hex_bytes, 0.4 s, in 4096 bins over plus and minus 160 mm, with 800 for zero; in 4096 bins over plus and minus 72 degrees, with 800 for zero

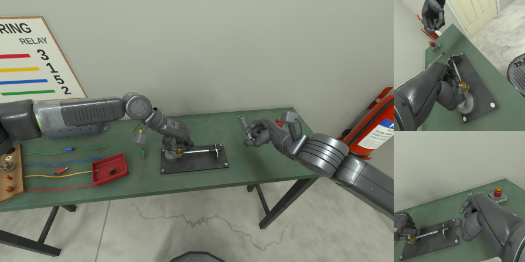R 150 403 364, -71 64 29, 37 0 93, 5, tips 17 33 106, 18 62 108, 7 44 74, -10 41 66, -21 39 59. L -61 482 365, 0 100 0, -100 0 -8, 2, tips 18 -34 106, 18 -58 108, 7 -45 63, -10 -42 57, -22 -41 51. Head 2 45. Camera 1405, 0 72 69, 100 0 0

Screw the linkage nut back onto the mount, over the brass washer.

802805806800800800F2A8008008008008008008008008008008008008008008008137ED80A7FD808C82FFF8008008007F97F780D8008008008057E17ED800800800800800
